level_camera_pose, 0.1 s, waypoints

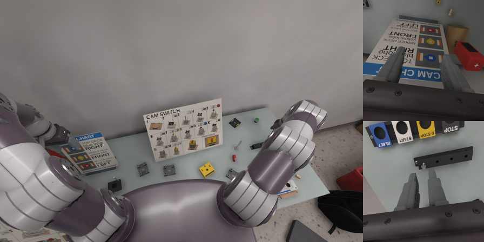R 533 801 442, 1 100 0, -97 1 -22, 20. L -479 610 284, 1 100 1, -98 1 -19, 64. Base. Camera 891, 0 82 57, 100 0 0
R633700360501600500403501478020 L380652321501600501402501481064 B500500500

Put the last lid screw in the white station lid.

R633700360500600500403500478020 L349656317500600501402500482064
